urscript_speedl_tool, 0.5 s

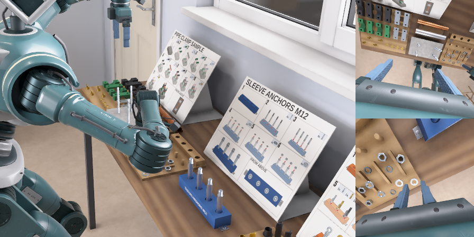R -71 736 1243, -1 100 -1, 14 -1 -99, 30. L -188 459 1645, 0 100 0, 40 0 -92, 110. Base. Camera 1547, 1 42 91, 100 -4 0

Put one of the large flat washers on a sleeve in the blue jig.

speedl(in_tool([-0.002, -0.003, 0.058, 0.00, 0.00, -0.02]), a=5) # right
rq_move(184) # right
speedl(in_tool([0.000, 0.000, 0.000, 0.00, 0.00, 0.00]), a=5) # left
rq_move(0) # left
set_base([0.000, 0.000, 0.000])
